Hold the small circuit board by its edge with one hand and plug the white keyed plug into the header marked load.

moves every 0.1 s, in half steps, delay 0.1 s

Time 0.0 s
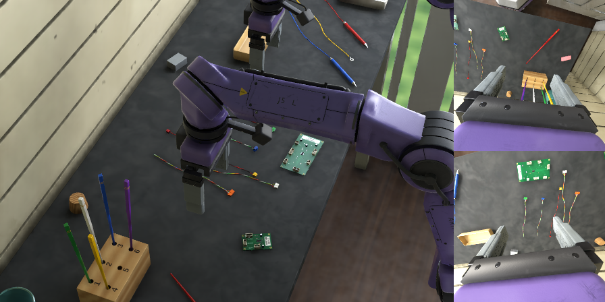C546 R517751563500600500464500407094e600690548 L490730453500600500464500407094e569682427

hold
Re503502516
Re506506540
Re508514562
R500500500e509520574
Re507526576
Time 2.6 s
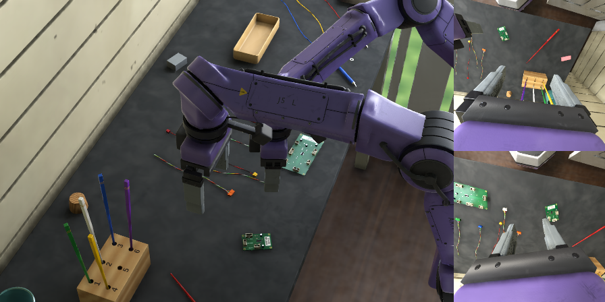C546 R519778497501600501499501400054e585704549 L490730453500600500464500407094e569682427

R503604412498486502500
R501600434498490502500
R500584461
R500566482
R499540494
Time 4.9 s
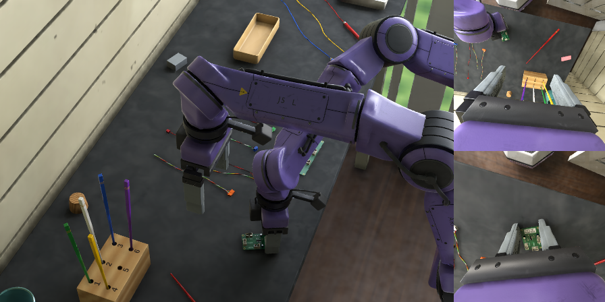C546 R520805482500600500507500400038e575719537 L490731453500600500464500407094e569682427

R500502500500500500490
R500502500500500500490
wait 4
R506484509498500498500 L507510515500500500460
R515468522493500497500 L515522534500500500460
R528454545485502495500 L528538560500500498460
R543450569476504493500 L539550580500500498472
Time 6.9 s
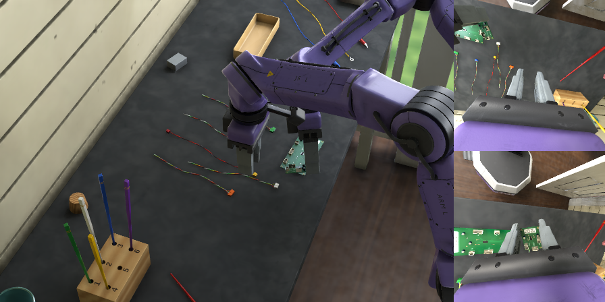C546 R544793523512587452494453412038e604722591 L509762495503600498464499407026e571685444

R522512536 L544600595502500498500e454540536
L543604589e451546539
L539612582e452552544
L535614574e454558546
L528612560e457558541
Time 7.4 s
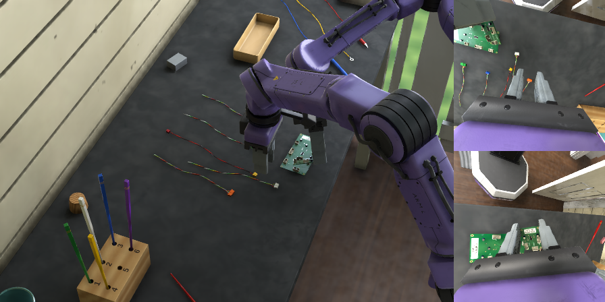C546 R548794529515583447492447415038e611727597 L517782513504600498464500407026e562693452

L521604545e457554531
R502500500 L511586526e461546518
L505564513e469534510
L501538506
L500518502500500500500
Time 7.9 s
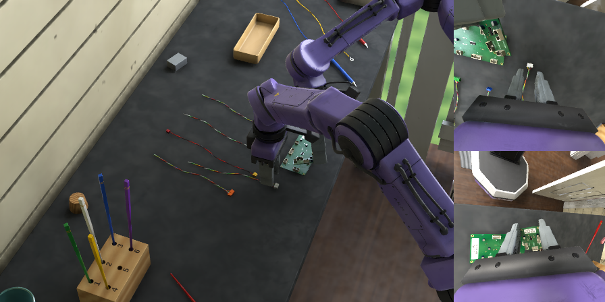C546 R548794529515583447492447415038e611727597 L520800521504600498464500407026e554703458

R500500500
hold
hold
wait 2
L500508500
L500514500500498500500
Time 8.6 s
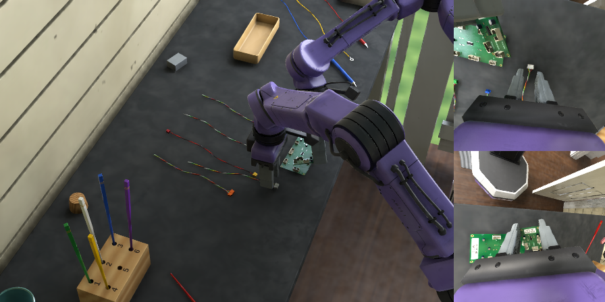C546 R548794529515583447492447415038e611727597 L520802521504600498464500407026e553705458

L502520498
L502518498
L502514498
L500510500
L500506500
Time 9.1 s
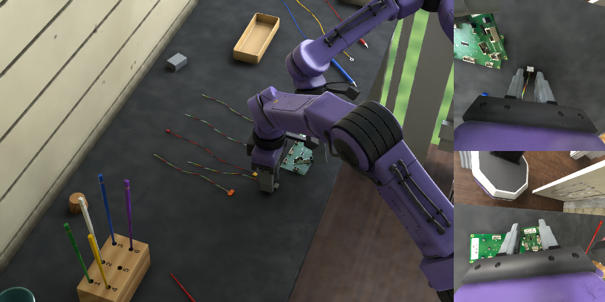C546 R548794529515583447492447415038e611727597 L521805521504600498465500406026e553706459

hold
hold
L500500500500500500474
hold
hold
hold
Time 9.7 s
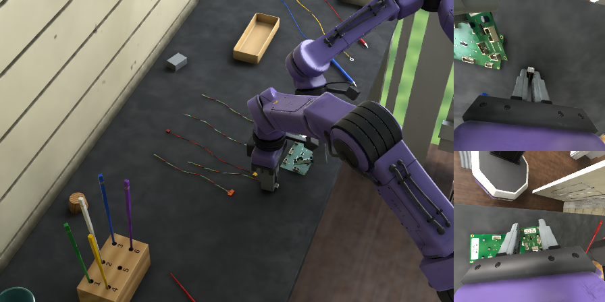C546 R548794529515583447492447415038e611727597 L521805521504600498465500406012e553706459

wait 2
L500482498504504499500
L498464498512510500500
L493450495524526499500
R499498496 L490446492537540501500
R493498485 L487452486549554502500
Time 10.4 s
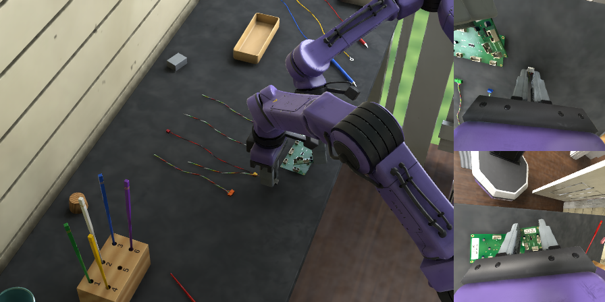C546 R548794529515583446492447416038e611727597 L520800520504600505458507409013e552703455

R482498471 L487460484556560507500
R469500447 L487470484562564512500
R457502427 L489478484565564518500
R447504411 L491484484566562521500
R442508404 L492488481565560528500
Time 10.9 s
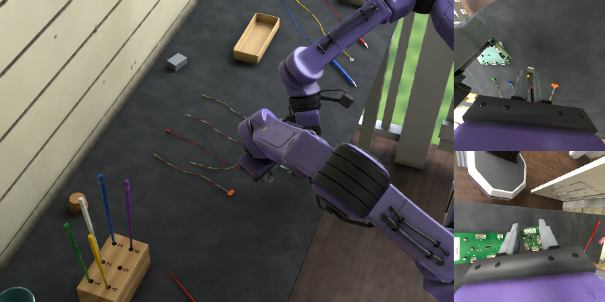C546 R543794521516583447492447415038e605726593 L518794518507591540425532442013e543701431

R444516403498502500500e420510439 L494492481566556532500
R447524411e429518443 L500498482564552536500
R462532432e447524458 L505504483560546537500
R475534456 L511510482554538534500
R487526478 L517514484540526529500
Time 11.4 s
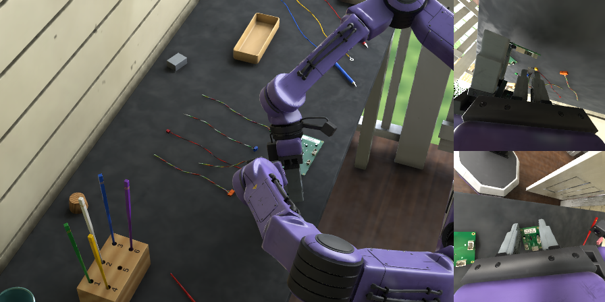C546 R533798504516583446491447416038e590727582 L517793514510569572405528487013e533718403

L522516487528516519500
L519512494515508511500
hold
L504504499502502502500
hold
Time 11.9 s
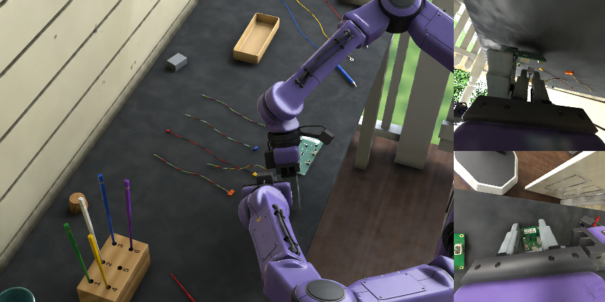C546 R532801502515583446491447416038e588729580 L520795512511558581402518500013e532731392

hold
hold
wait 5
L501504496498502502500
L503508493
L504512489
